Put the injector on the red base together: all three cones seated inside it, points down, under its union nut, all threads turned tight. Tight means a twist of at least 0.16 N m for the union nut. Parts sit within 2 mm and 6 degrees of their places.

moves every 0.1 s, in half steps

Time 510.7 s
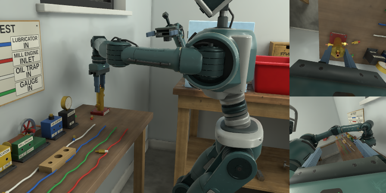C516 R515519585455507411411510546110e574581634 L449584564499600499463499407037e475530493

hold
L503500500501502498500
hold
L503500500501500498511
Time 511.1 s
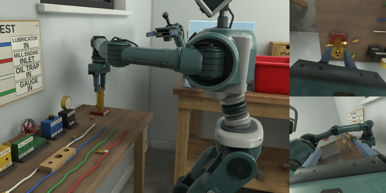C516 R515519585455507411411510546110e574581634 L449584564499600499454499411037e475530493

hold
hold
hold
L500500500501496498500
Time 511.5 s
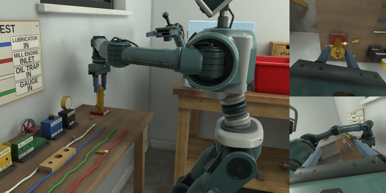C516 R515519585455507411411510546110e574581634 L449584564500600500454500411048e475531493

L500500500501466498500
L498500499500426500500
L500500500498402499500
L500500500498396499500
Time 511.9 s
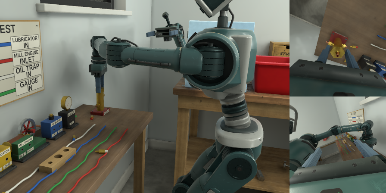C516 R515519585455507411411510546110e574581634 L449584564500600500497500400048e475531493

L500500500498396499500
L500500500500396500500
L500500500500396500500
L500500500500398500500
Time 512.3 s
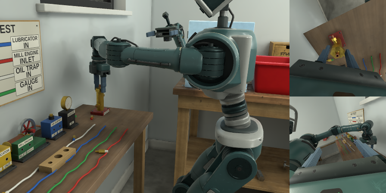C516 R515519585455507411411510546110e574581634 L449584564500600500567500426048e475531493

L500500500498398499500
L500500500498396499500
L500500500498396499500
L500500500500396500500
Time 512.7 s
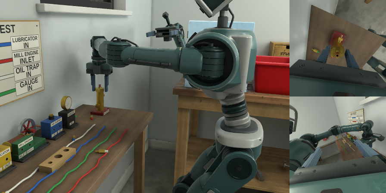C516 R515519585455507411411510546110e574581634 L449584564500600500600500493048e475531493

L500500500500396500500
L500500500498396499500
L500500500498396499500e500508503
L500500500500396500500
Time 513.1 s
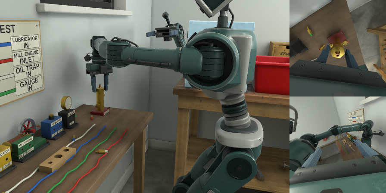C516 R515519585455507411411510546110e574581634 L449584564500600500577500564048e475531493

L500500500500396500500
L500500500498396499500
L500500500498398499500
L500500500500398500500
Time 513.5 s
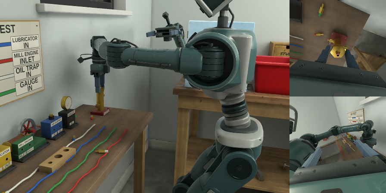C516 R515519585455507411411510546110e574581634 L449584564500600500512500599048e475532493

L500500500500396500500
L500500500498398499500
L500500500498430499500
L500500500500470500500
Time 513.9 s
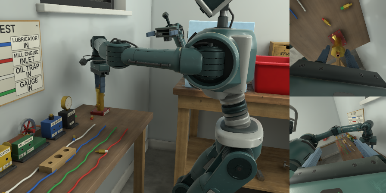C516 R515519585455507411411510546110e574581634 L449584564500600500448500585048e475532493

hold
L500500500500500500482
hold
hold
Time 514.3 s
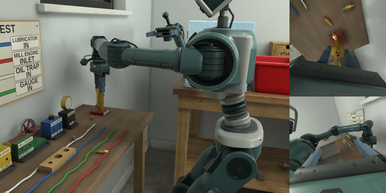C516 R515519585455507411411510546110e574581634 L449584564500600500445500584038e475532493

hold
L501500498500502500500
L501500498500524500492
L501500498500550500500
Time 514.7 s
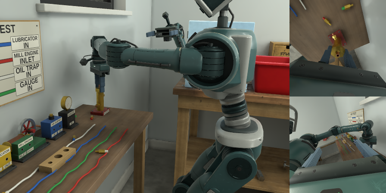C516 R515519585455507411411510546110e574581634 L449584564500600500451500587037e475531493

L500500500500564500500
L500500500500568500500
L500500500500570500500
L500500500502568501500
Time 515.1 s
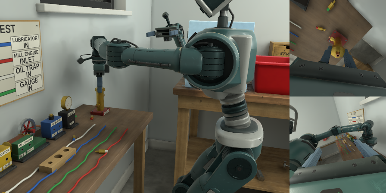C516 R515519585455507411411510546110e574581634 L449584564500600500497500600037e475531493

L500500500502568501500
L500500500502568501500
L500500500502568501500
L500500500502568501500
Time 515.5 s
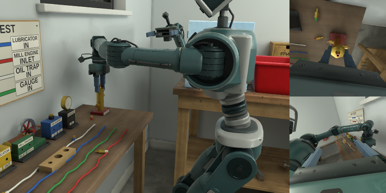C516 R515519585455507411411510546110e574581634 L449584564500600499545500590037e475531493

L500500500500480500500
hold
hold
hold
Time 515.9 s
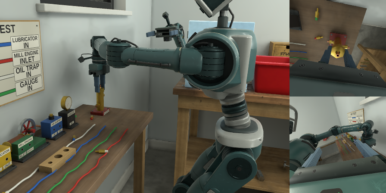C516 R515519585455507411411510546110e574581634 L449584564500600499537500593037e475531493

hold
L500500500500516500500
L500500500500530500500
L500500500500524500500
hold
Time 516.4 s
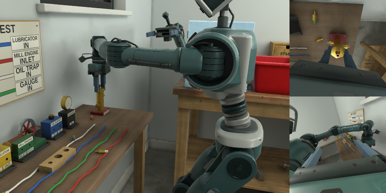C516 R515519585455507411411510546110e574581634 L449584564500600499549500587037e475531493

L500500500500504500500
hold
L500500500500502500519
hold
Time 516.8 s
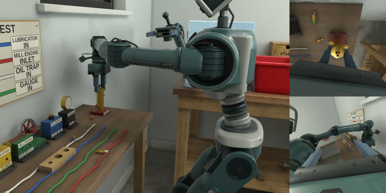C516 R515519585455507411411510546110e574581634 L449584564500600499550500587043e475531493

hold
hold
L500498500
L500486500
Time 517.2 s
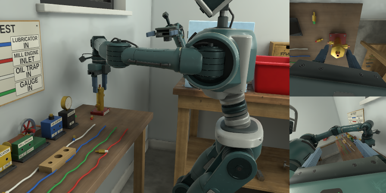C516 R515519585455507411411510546110e574581634 L449584564500600499550501587056e475531493

L500470500
L503448497506500505500
L505430494511500512500
L514432483517500520500
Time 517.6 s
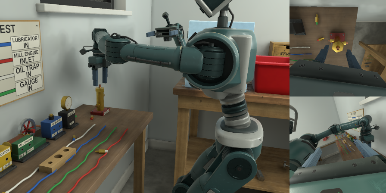C516 R515519585455507411411510546110e574581634 L449576563498600502550499586056e474526489

L525442477523500525500
L533452468525500527500
L536458465524500524500
L532470472518500519500
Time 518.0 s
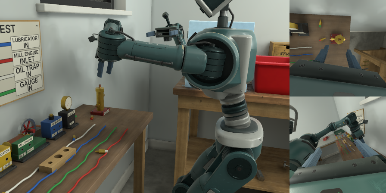C516 R515519585455507411411510545110e574581633 L455564558480596519551494586056e471522470

L524480481509500511500
L514490491
hold
hold
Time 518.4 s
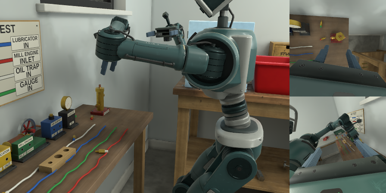C516 R515519585455507411411510546110e574581633 L459560554473593525551491585056e471521465

L500500500500500500500
hold
hold
hold
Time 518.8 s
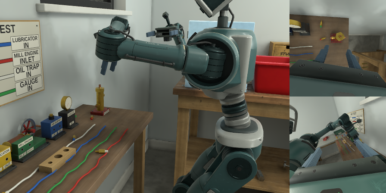C516 R515519585455507411411510546110e574581634 L459560554473593525551491585056e471521465

hold
hold
hold
hold
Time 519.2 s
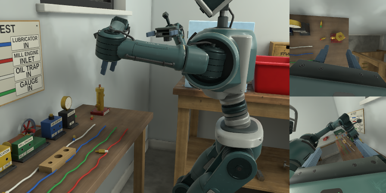C516 R515519585455507411411510546110e574581634 L459560554473593525551491585056e471521465

hold
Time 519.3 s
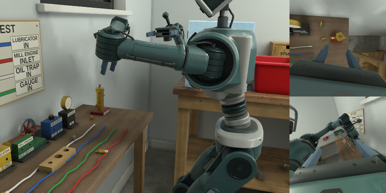C516 R515519585455507411411510546110e574581634 L459560554473593525551491585056e471521465

hold
hold
hold
hold
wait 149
done
